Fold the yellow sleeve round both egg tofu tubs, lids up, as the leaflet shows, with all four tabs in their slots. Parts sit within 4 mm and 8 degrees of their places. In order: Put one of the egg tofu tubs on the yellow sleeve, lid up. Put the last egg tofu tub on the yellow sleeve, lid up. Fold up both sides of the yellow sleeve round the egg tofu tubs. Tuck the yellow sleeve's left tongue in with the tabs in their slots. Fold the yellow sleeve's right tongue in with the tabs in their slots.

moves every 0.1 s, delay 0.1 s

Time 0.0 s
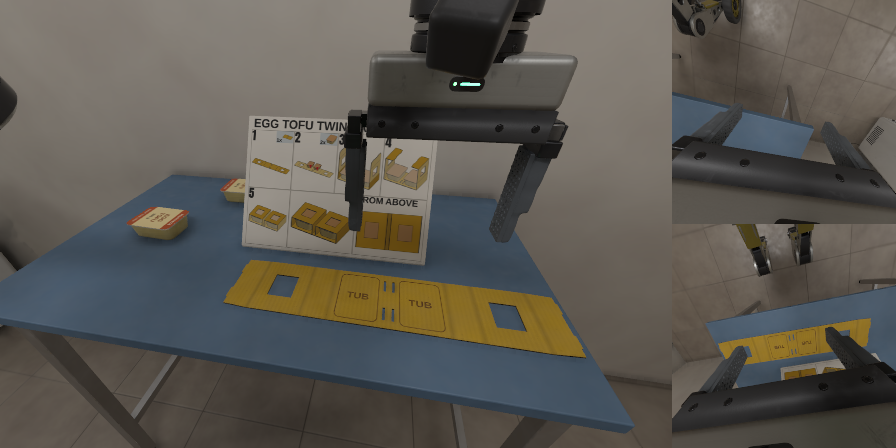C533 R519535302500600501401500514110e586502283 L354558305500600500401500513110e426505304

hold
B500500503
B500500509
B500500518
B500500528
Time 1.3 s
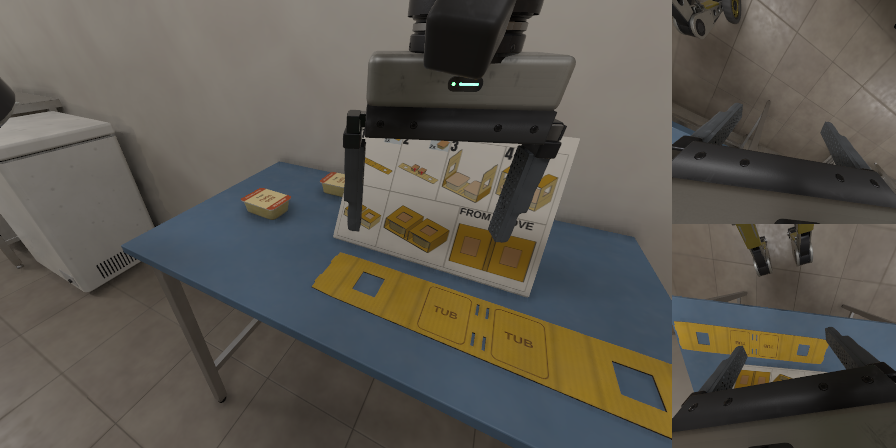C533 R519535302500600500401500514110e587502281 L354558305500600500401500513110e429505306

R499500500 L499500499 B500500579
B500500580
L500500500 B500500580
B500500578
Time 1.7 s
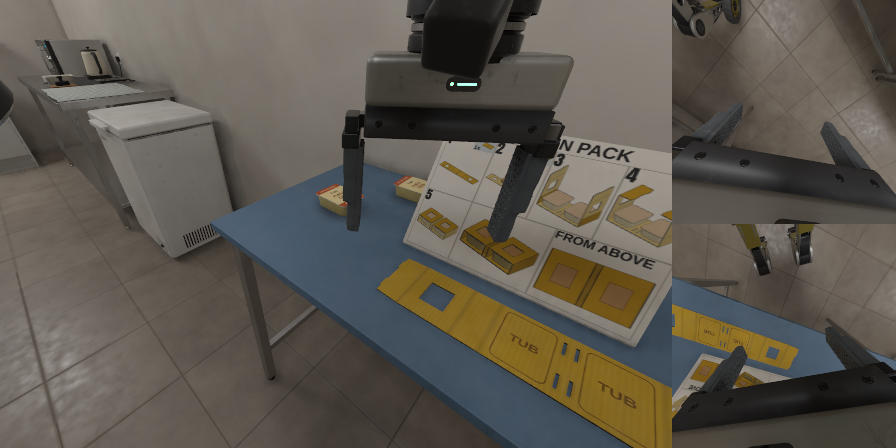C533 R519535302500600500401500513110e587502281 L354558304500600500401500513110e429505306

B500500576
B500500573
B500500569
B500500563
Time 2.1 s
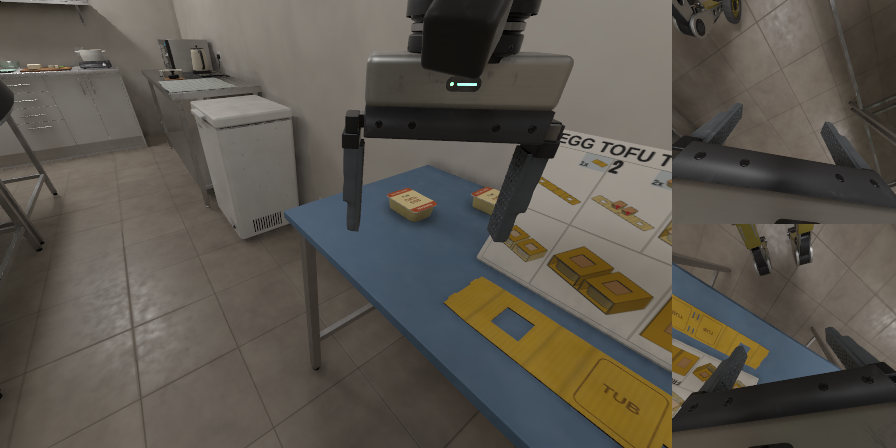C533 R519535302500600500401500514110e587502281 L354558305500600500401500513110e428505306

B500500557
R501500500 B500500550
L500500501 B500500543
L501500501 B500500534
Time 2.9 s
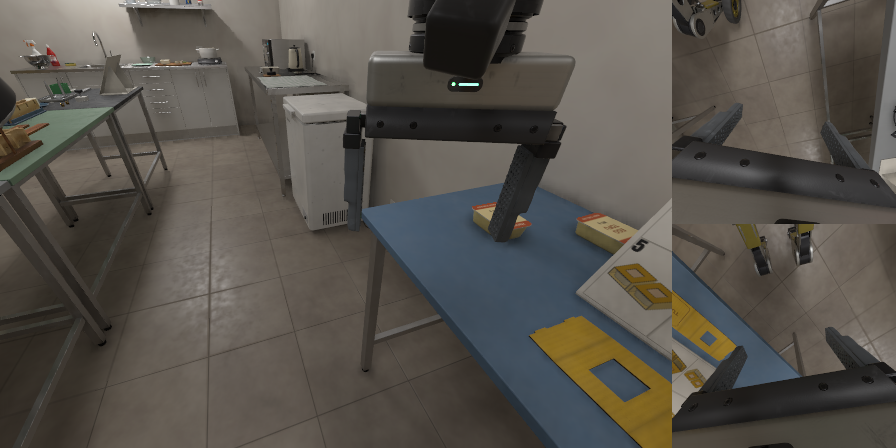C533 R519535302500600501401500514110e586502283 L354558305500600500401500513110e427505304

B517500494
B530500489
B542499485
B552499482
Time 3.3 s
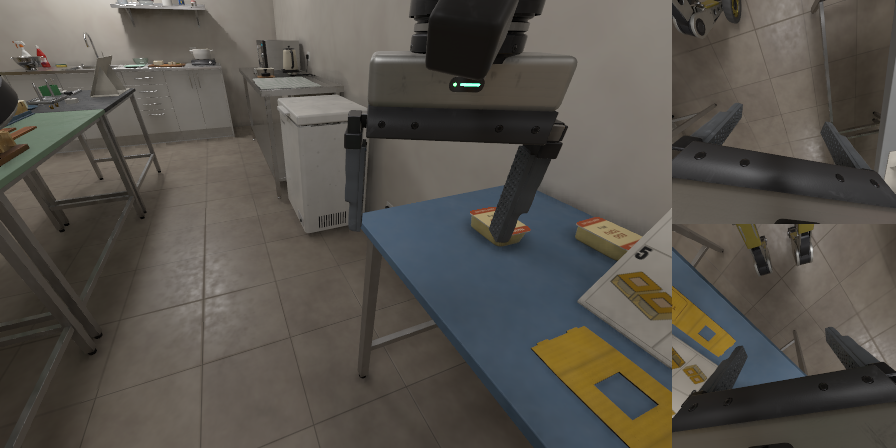C533 R519535302500600501401500514110e585502282 L354558305500600500401500513110e426505302

B558499480
L500500502 B560499478
L500500501 B559499478
B556499480
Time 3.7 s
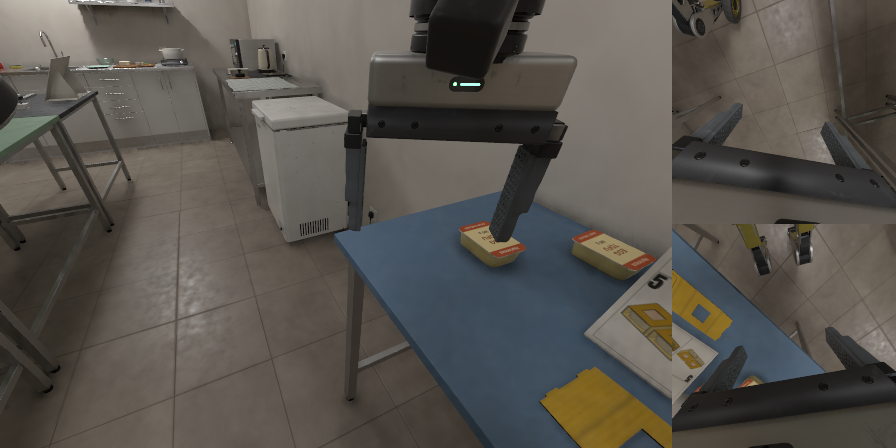C533 R519535302500600501401500514110e585502281 L354558305500600500401500513110e425505300

B549499483
L499500499 B539499486
B526500490
B513500495
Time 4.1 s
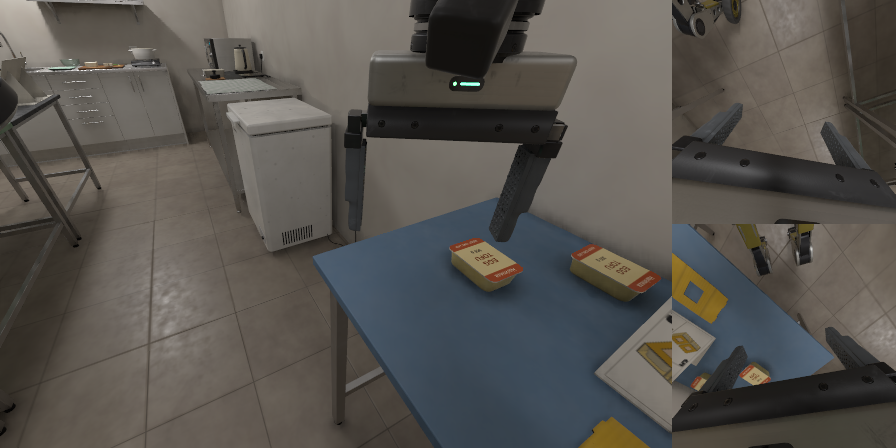C534 R519535302500600500401500514110e585502282 L354558305500600500401500513110e426505302

hold
hold
hold
hold
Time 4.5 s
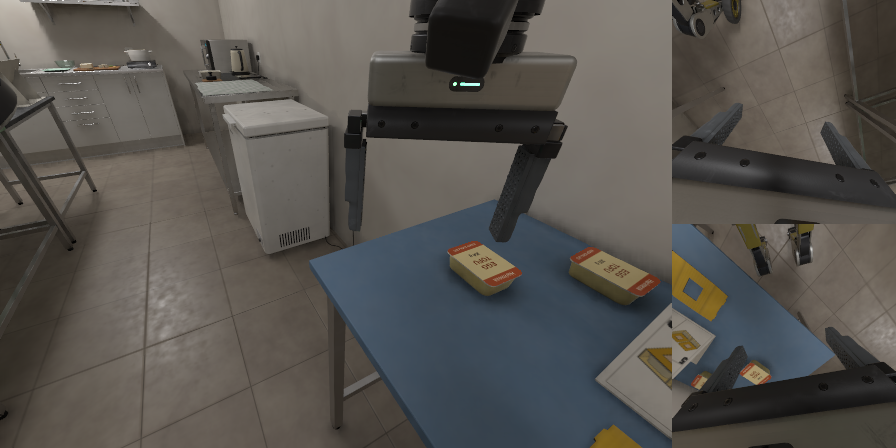C533 R519535302500600501401500514110e586502284 L354558305500600500401500513110e426505305

hold
hold
R509507509500512500500e508495493 L499499506492504507500
R518515519500524500500e514495490 L497499513483507514500
R522517523500528500500e514502493 L497498519479509519500
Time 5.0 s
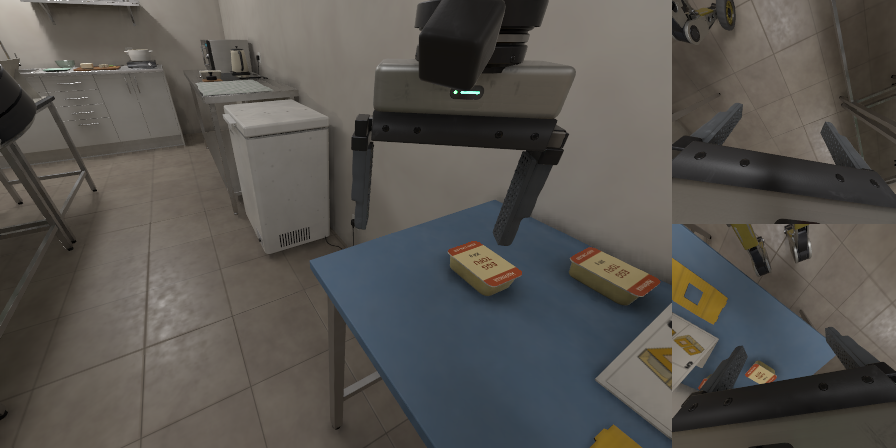C533 R522537304500600501403500526110e587501282 L354558307493599492402494517110e428507306

R521517522500528500500e512507496 L496497520477511521500
R520517521500528500500e511507497 L496495522475512524500
R521516522500528500500 L496494525472514527500
R520516522500527500500 L497493529470516530500
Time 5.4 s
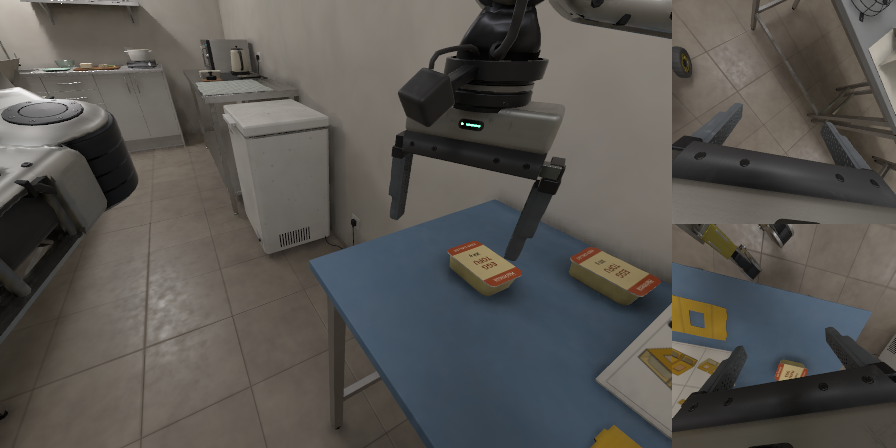C533 R531545314500600500423500564110e592503280 L352556316457582462413472540110e440522312

R520517522500527500500 L498491533469517532500
R520517522500528500500 L499490535469518532500
R521517521500528500500 L500489536469518532500
R521517521500527500500 L502489538469519533500
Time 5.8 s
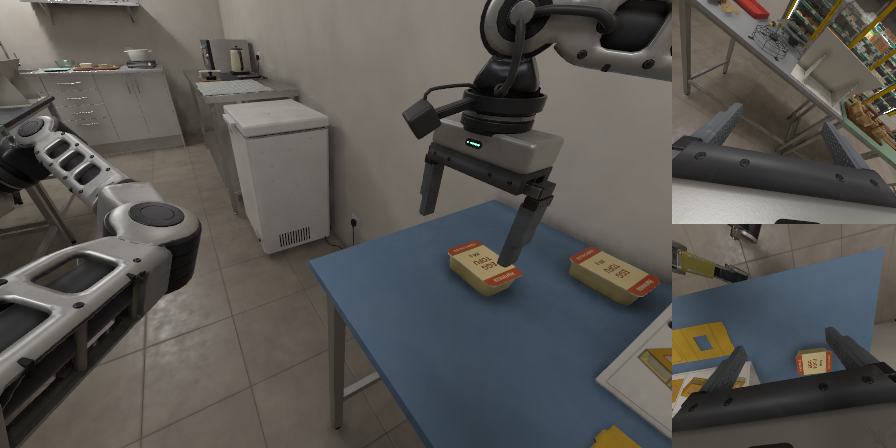C533 R540552324500600500457500590110e596507279 L351552331417529453445465575110e450547312

R520516522501527500500 L505489539469519533500
R520516522501528499500e501504501 L507490541469519533500
R521516521500528500500e500504502 L509491542469519532500
R520516522500527500500 L511492543468519532500
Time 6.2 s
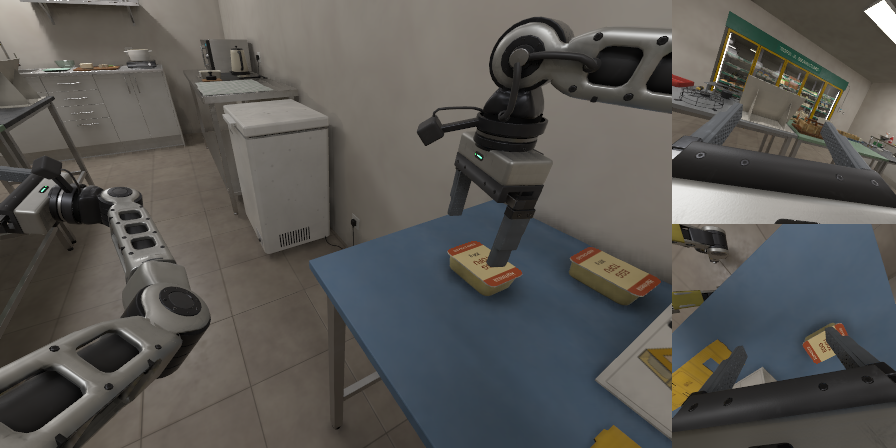C533 R549559333500600500498500600110e597510280 L354548349408466481483489598110e449571303

R521517522500527500500 L514493543468519532500
R520517522500527500500 L515495543467519532500
R520516521501528499500 L517497544467518532500
R520517521501528499500 L519499544466517531500
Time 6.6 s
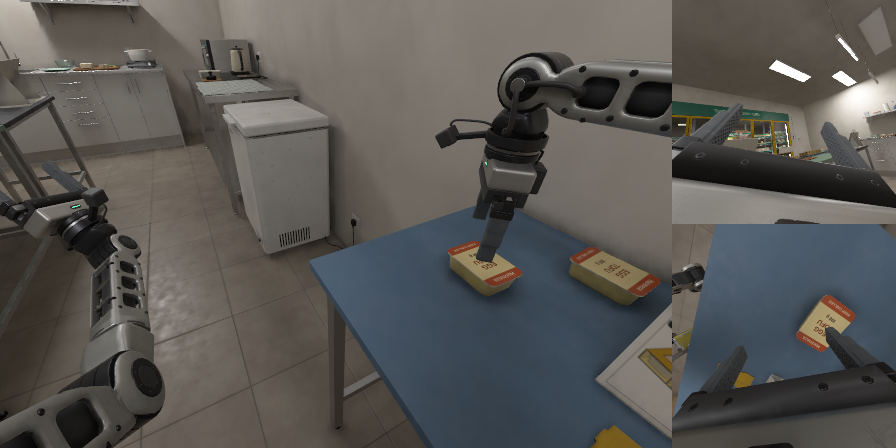C533 R559567343500600499540501592110e597513282 L361546368436430531506536593110e436587291

R520517522500527500500 L520502543465516530500
R521517522500527500500 L521504542464514530500
R520516522501527500500 L521506540463512529500
R520516522501528500500 L519508535465507526500
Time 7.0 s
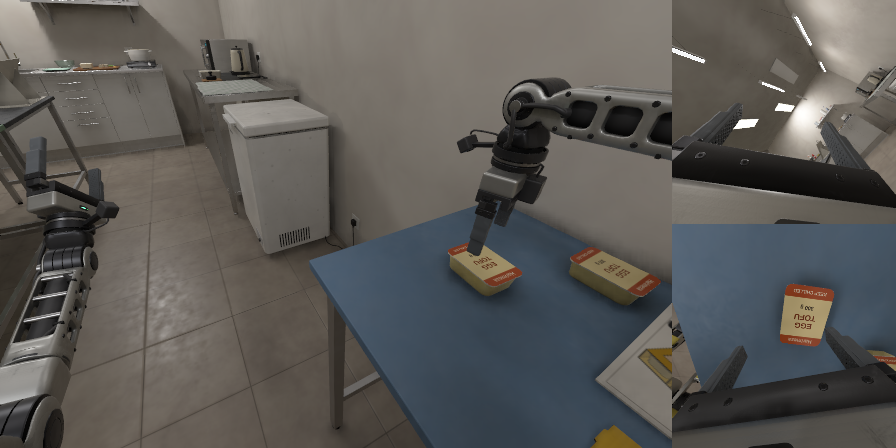C533 R568574353500600500574500567110e594518285 L371549388479441578497580560110e413588279

R520516520500526500500 L517508529468503524500
R512510512500515500500 L514508523472499522500
R503503504 L511507518475495520500
R500499501501500499500 L510506513478492518500
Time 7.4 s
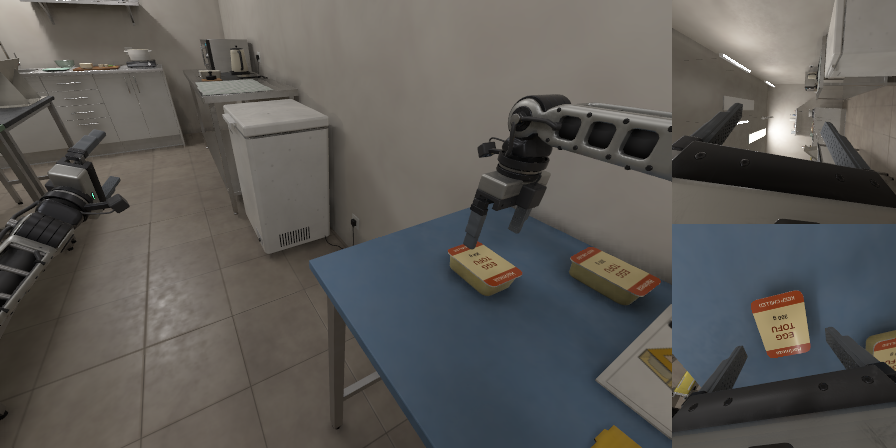C533 R574579359499600500591501542110e589522289 L378555400495480598467593518110e394575275

L508507509481491517500
R500500500500500500500 L506508505482493517500
L503508501483496519500e485461503
L501509497483500520500e486461499
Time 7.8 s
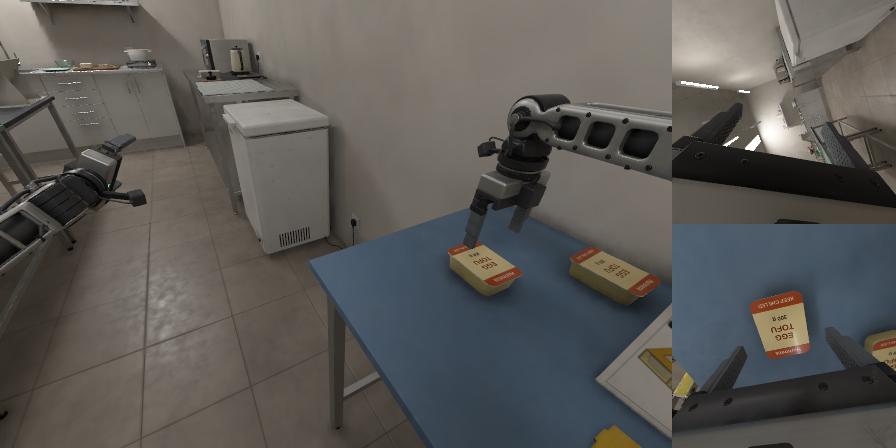C533 R574579359500600500591500542110e589522289 L381558403485506599443581487110e387561277

L499511494482504520500e489467498
L497512489482507518500
L495513485481508516500
L493513480478508514500
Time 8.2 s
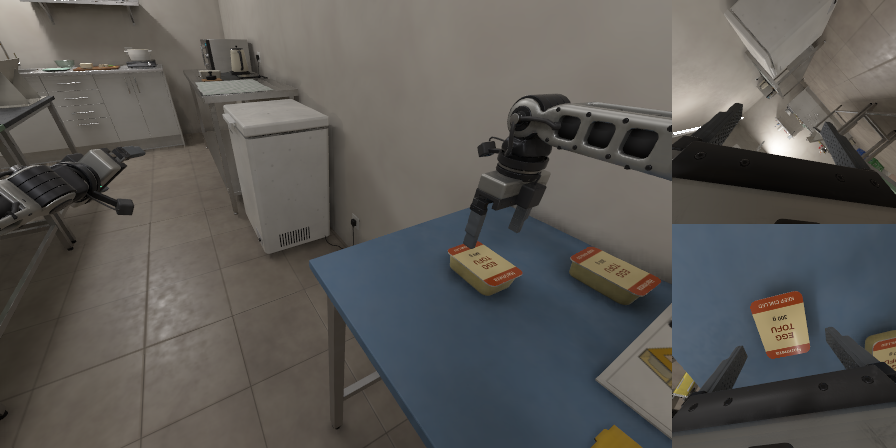C533 R574579359500600500591500542110e589522289 L379562400486527595421556473110e381546276

L491513475474507511500
L490514465467507507500
L491514454460508505500
L491512443457510503500
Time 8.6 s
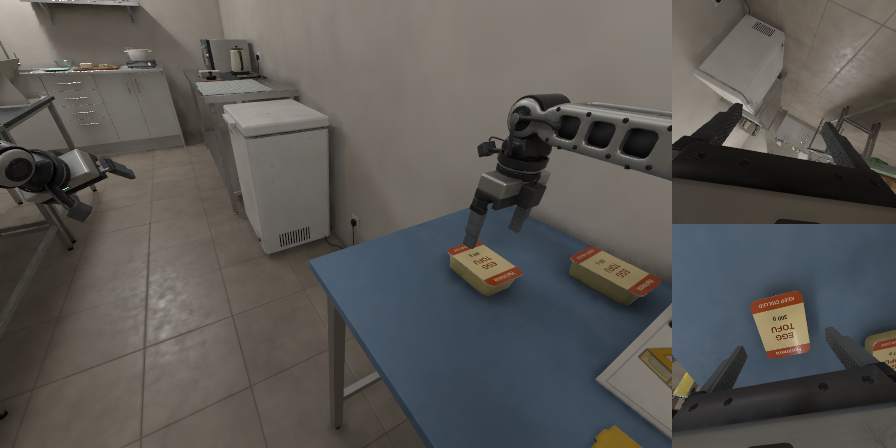C533 R574579359500600500591500542110e589522289 L375568386489564576412529463110e379538272

L491510437457511501500
L491508437460511499500
L491505442465510499500
L491503449471509499500
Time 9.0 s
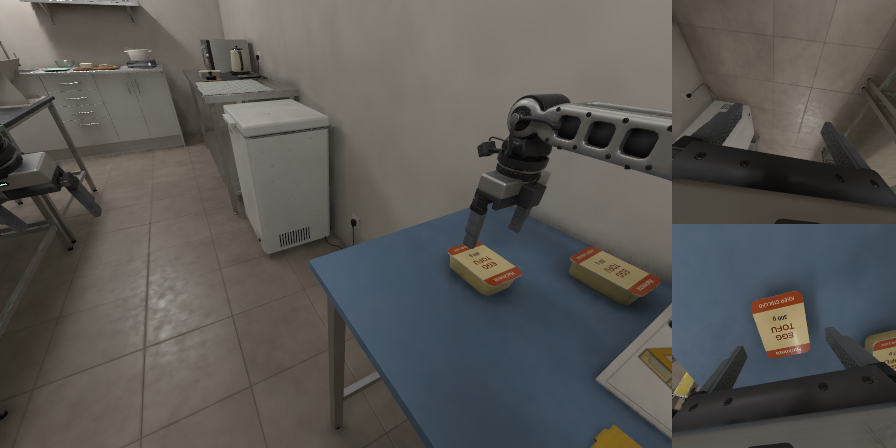C533 R574579359500600500591500542110e589522289 L371572359497596527405506468110e379534274

L493501458477507498500
L496501476486504499500
hold
R500500500 L500501500
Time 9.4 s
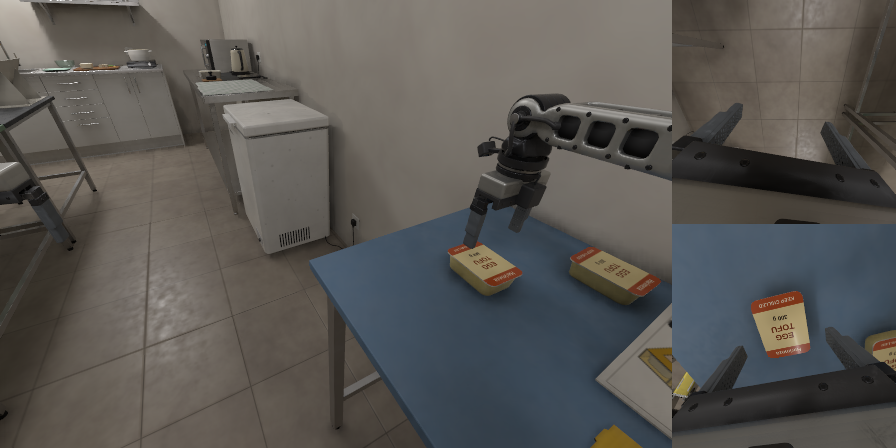C533 R574579359500600500591500542110e589522289 L368572345500600500403500477110e380533275

hold
hold
hold
R500513500
R499526499
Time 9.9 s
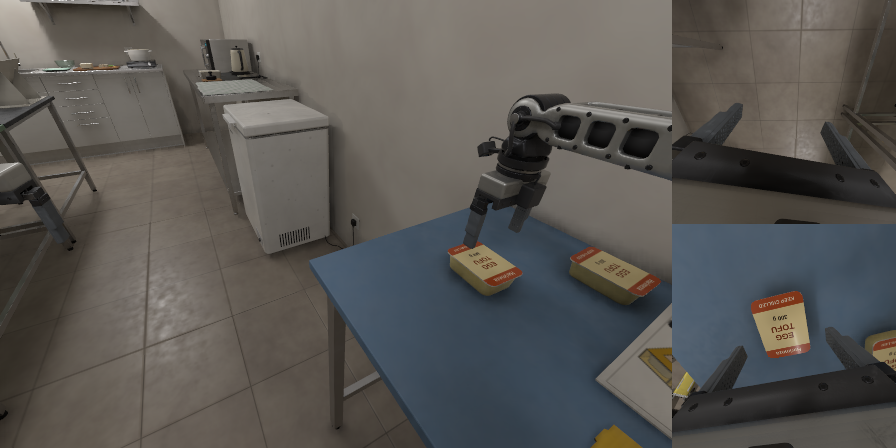C533 R574580360500600500591500542110e589522289 L368573345500600500403500476110e380533275

R500531498
R500530499
R500530499
R500528499
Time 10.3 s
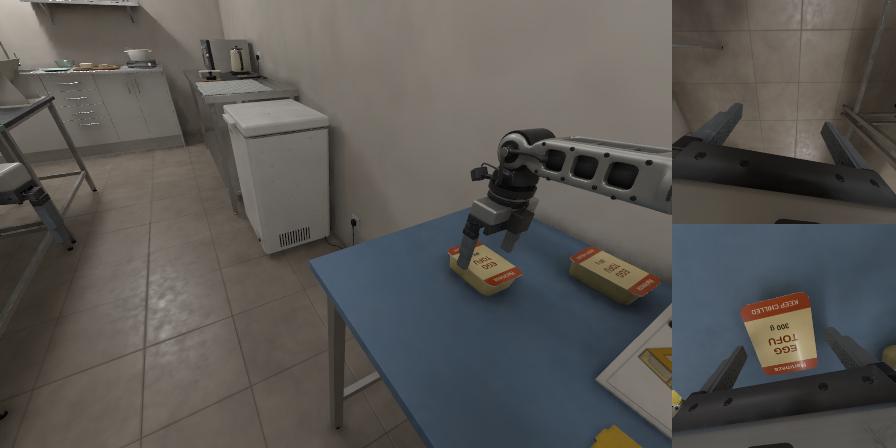C533 R574593359500600500591500542110e590528289 L368573345500600500403500476110e380533275

R500517499
hold
R500500500
R500500500500500500470
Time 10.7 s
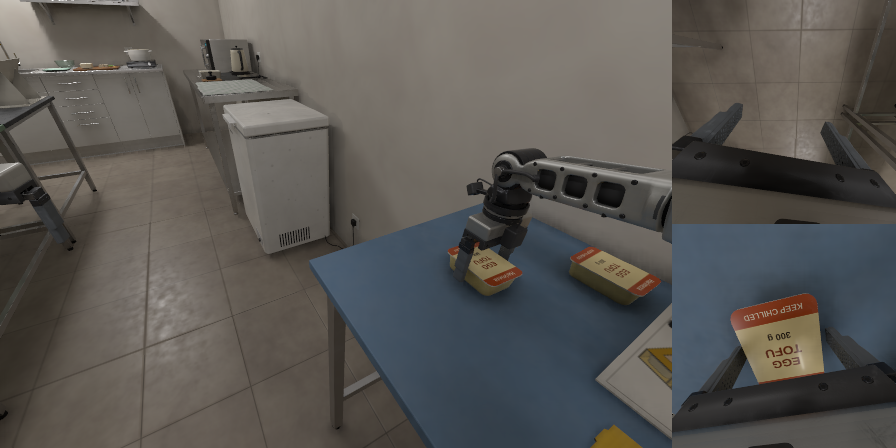C533 R574599359500600500591500542110e590532289 L368573345500600500403500476110e380533275

hold
hold
hold
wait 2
R500484500500500500490
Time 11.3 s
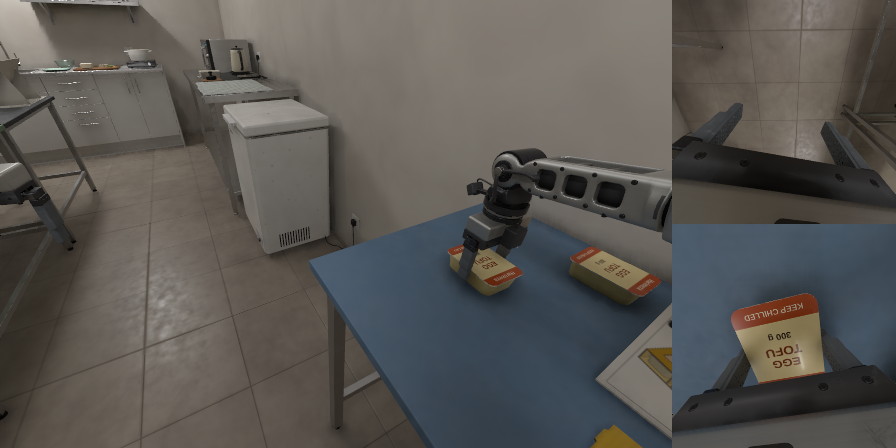C533 R574599359500600500591500542088e590532289 L368573345500600500403500476110e380533275

R499468500
R496463497500497500500
R493468493500492500500
R487477488500485500500
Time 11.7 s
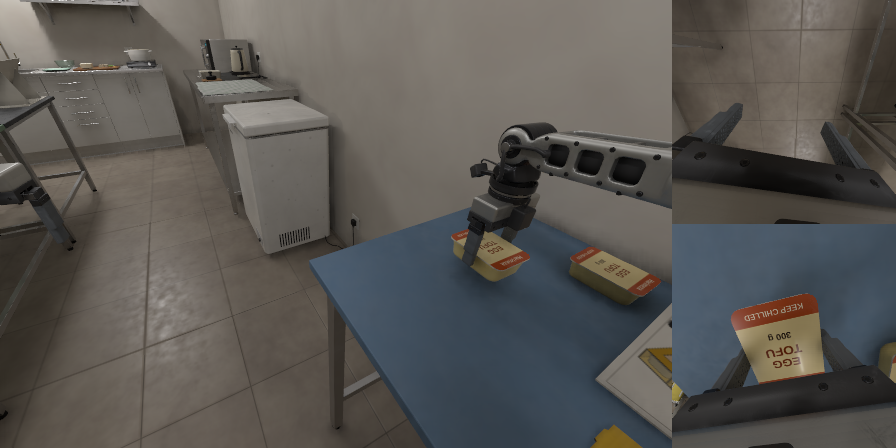C533 R573588357500600500589500545088e591527288 L368573345500600500403500476110e380533275

R482485482500479500500
R478491478500476500500
R477493477500474501500
R476494477500473501500
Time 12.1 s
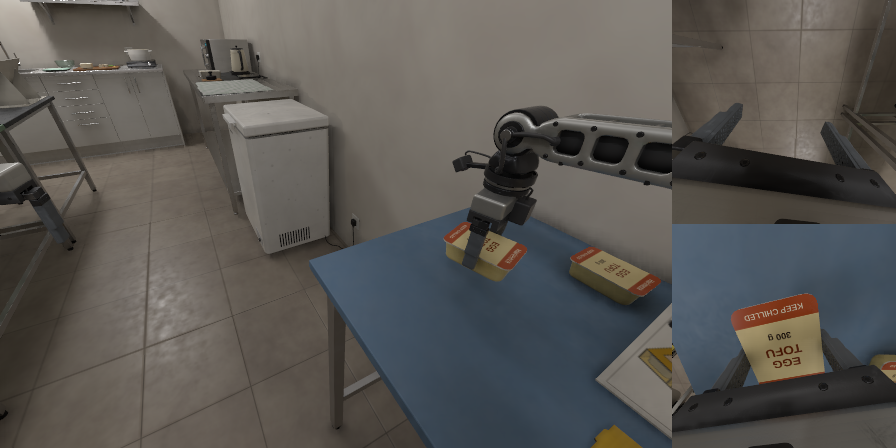C533 R564582349500600500570500572088e595522285 L368573345500600500403500476110e380533275

R476494477500473500500
R476494477499473500500
R476494477499474500500e502494497
R476494477500474500500e501492497
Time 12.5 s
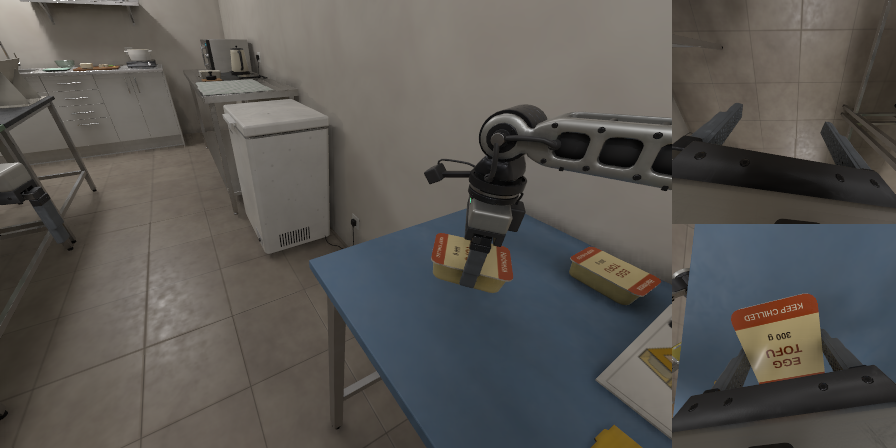C533 R554580339500600500535500594088e598520283 L368573345500600500403500476110e380533275

R476494476500473500500
R476494476500473500500
R476493477500473501500
R477494477499473501500
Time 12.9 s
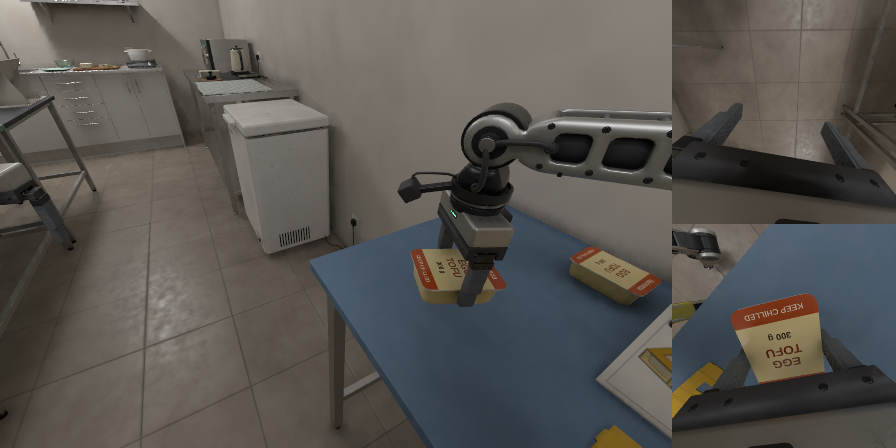C533 R543577329500600501494499600088e598518282 L368573345500600500403500476110e380533275

R477494477499474500500
R476494477500474500500
R476494477500473500500
R477495476500473500500e491493504
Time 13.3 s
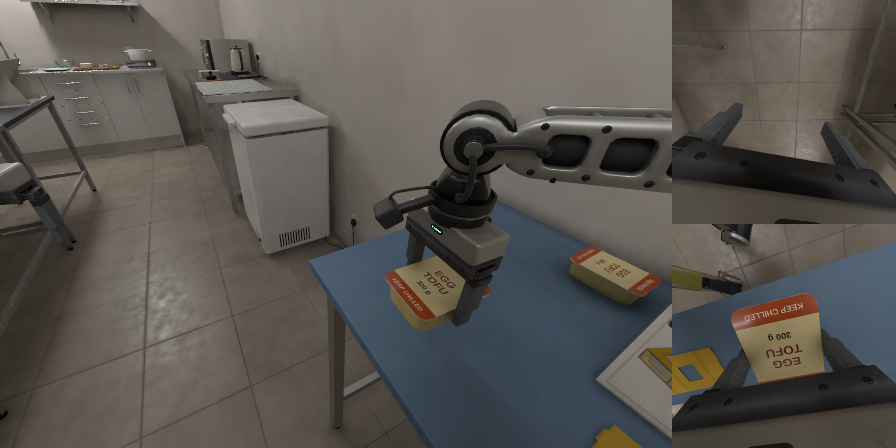C533 R533575319500600500454500589088e596517283 L368573345500600500403500476110e380533275

R478495478500476500500
R486496486500485500500
hold
hold
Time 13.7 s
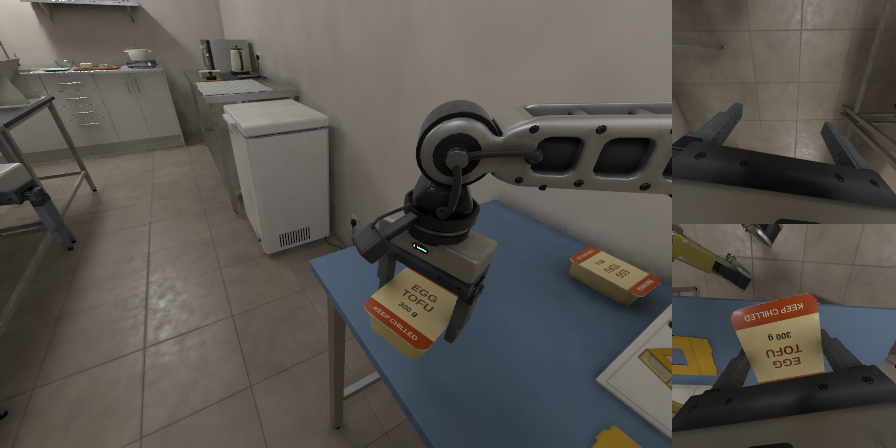C533 R525574311500600501430500572088e593515285 L368573345500600500403500476110e380533275

hold
hold
B499500497
B500500490
B501500483
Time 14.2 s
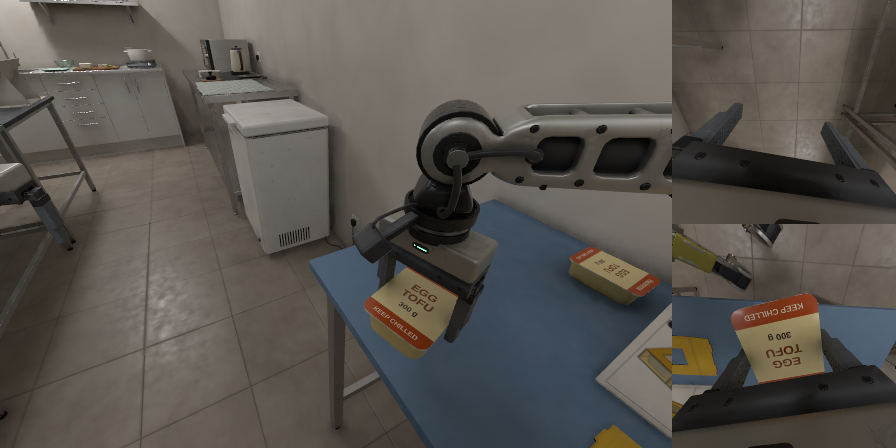C533 R525574311500600500431500572088e593515285 L368573345500600500403500476110e380533275

B501500476
L501500501 B501500469
B501500463
R501499500 B501500457
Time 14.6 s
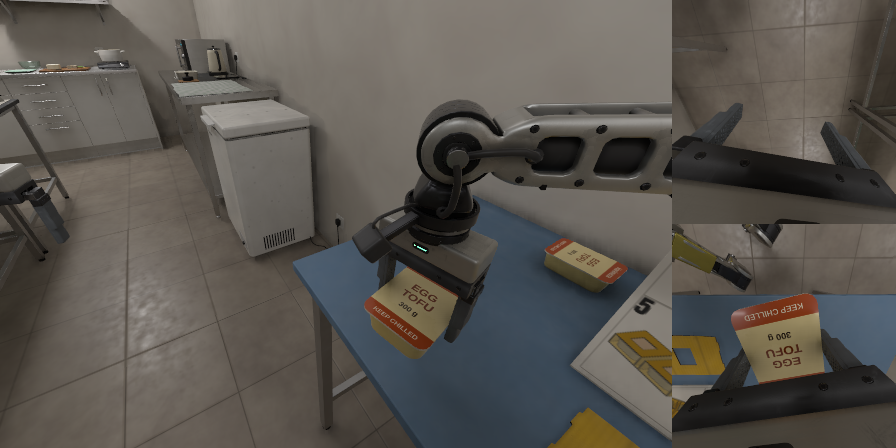C533 R525574311500600500431500572088e593515285 L369573345500600500403500476110e380533275

B501500451
L500499500 B502500445
B502500440
L501500501 B502500436
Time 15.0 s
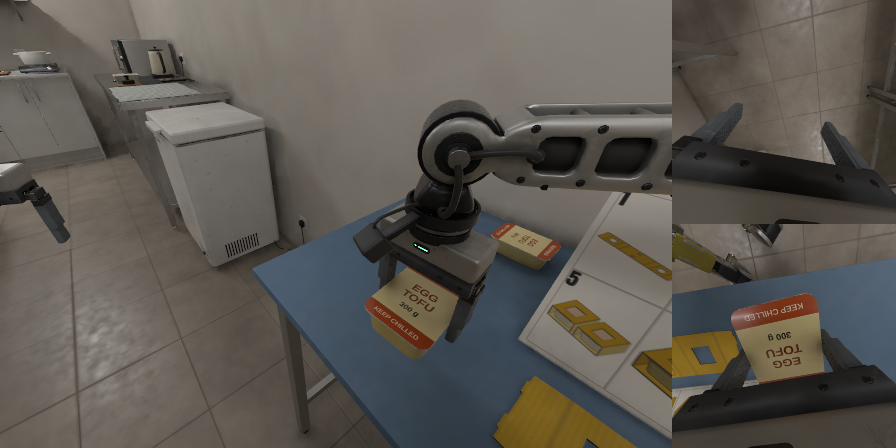C533 R526574311500600500431500572088e593515285 L369573345500600500403500476110e380533276

B502500432
B502500428
B502499424
B503499422
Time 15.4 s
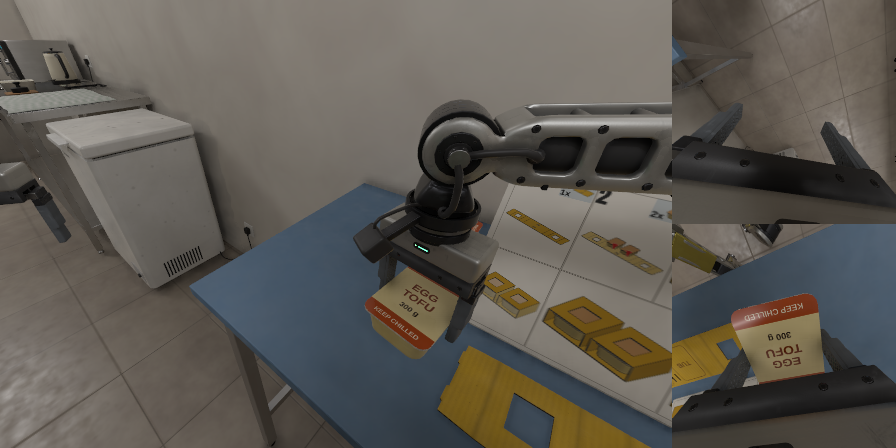C533 R526574311500600500431500572088e593515285 L369573345500600500403500476110e380533276

R501499499 B503500420
B503500418
B502500417
B502500417
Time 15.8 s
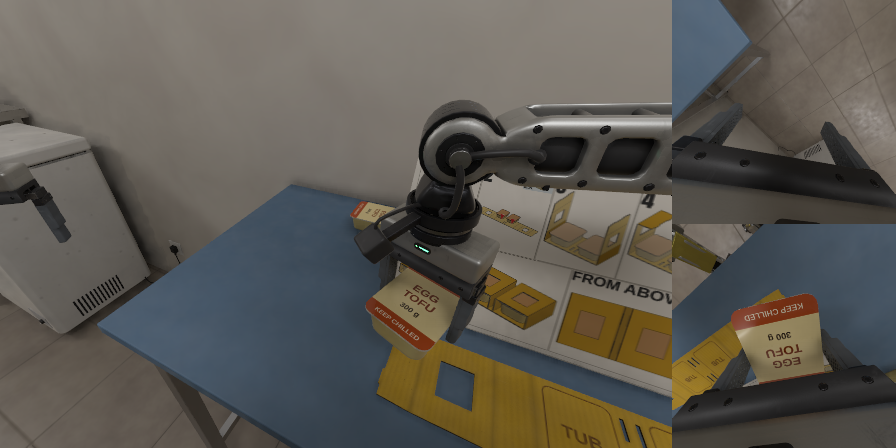C533 R526574311500600500431500572088e593515285 L369573345500600500403500476110e380533276

B503500418
L500500500 B503500419
B502500420
B502500422
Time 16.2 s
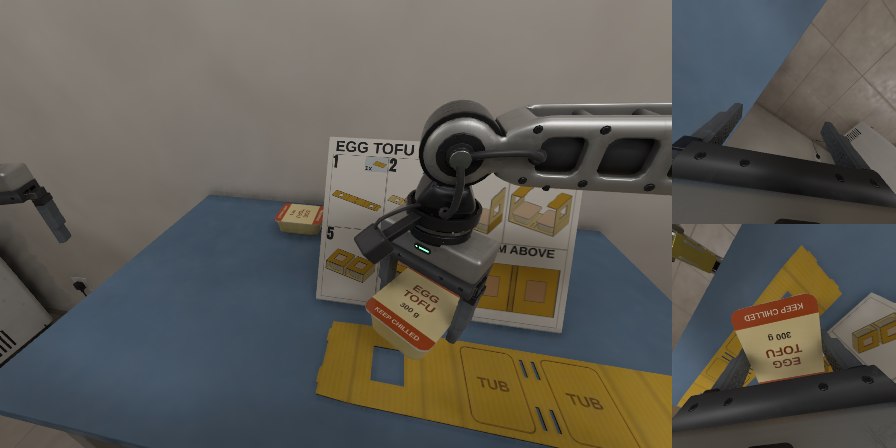C533 R526574311500600500431500572088e593515285 L369573345500600500403500476110e380533276

B503500424
B503500428
B502499432
B502499436
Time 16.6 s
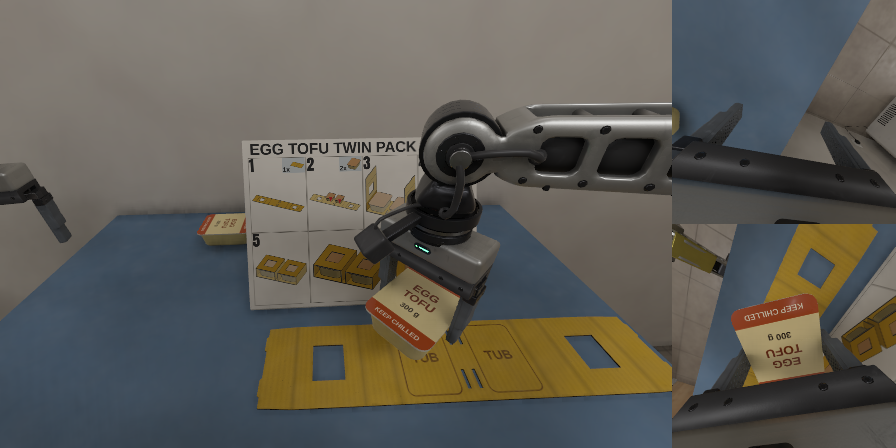C534 R526574311500600500431500572088e593515284 L369573345500600500403500476110e380533276

B502500440
R499499501 L499500500 B501500445
L499500499 B501500451
B501500457
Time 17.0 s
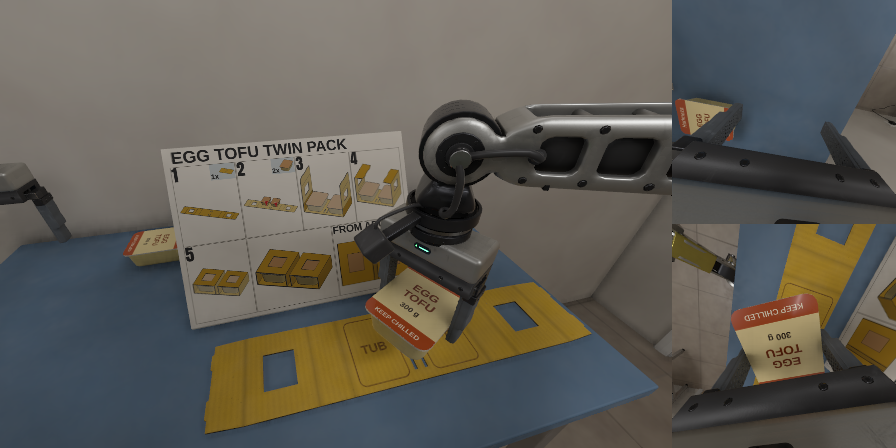C534 R526574311500600500431500572088e593515285 L369573345500600500403500476110e380533276

B501500464
L499500500 B501500470
L499500499 B501500476
B501500483
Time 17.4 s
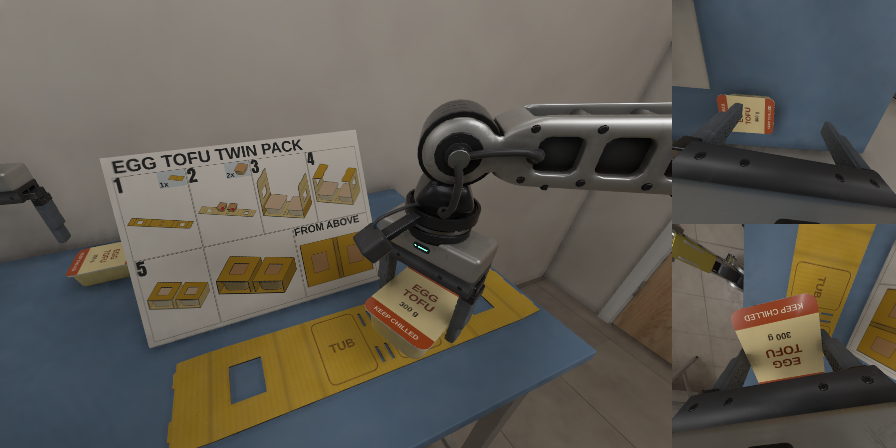C533 R525574311500600500431500572088e593515285 L369573345500600500403500476110e380533276

R499499500 L499500499 B501500490
hold
hold
hold
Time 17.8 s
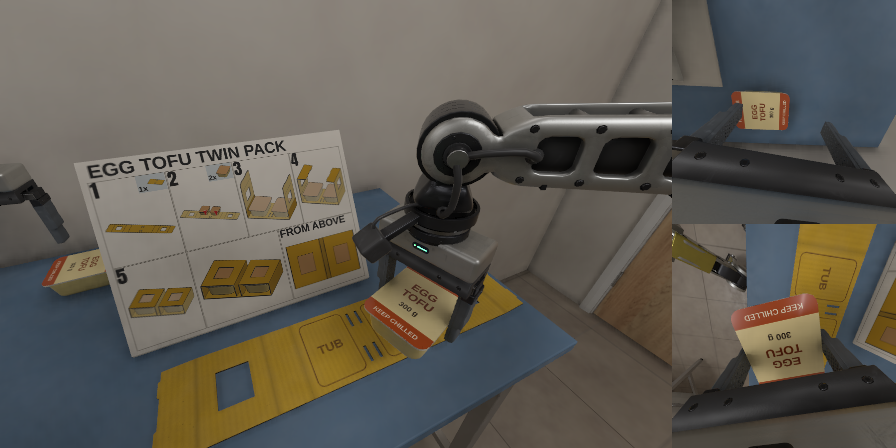C533 R525574311500600500431500572088e593515285 L368573345500600500403500476110e380533275

hold
R500502506500489500500 L502502503500511500500
R499505512500478500500 L504504507500522500500
R499506514500475500500 L505505509500526500500
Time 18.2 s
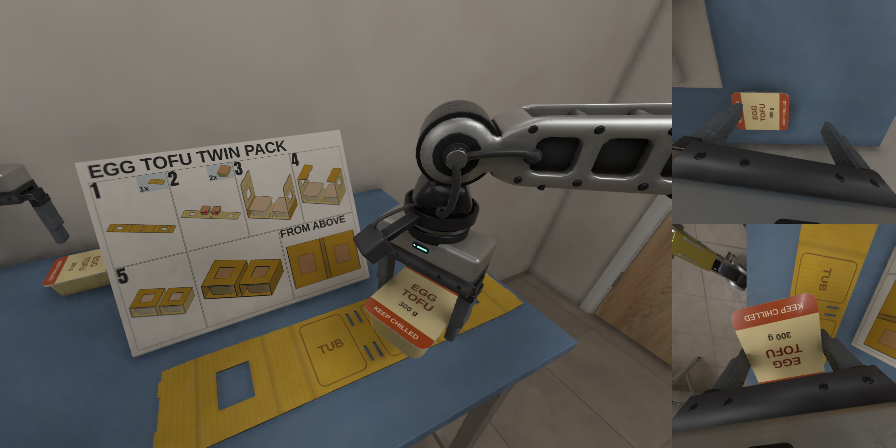C533 R525574313500600500426500567088e592516285 L369573345500600500402500483110e380533276

R499506514500475500500 L505505508500526500500
R499506514500475500500 L505504507500525500500
R499506514500475500500 L504504508500525500500
R500506514501475500500 L505504509500526500500
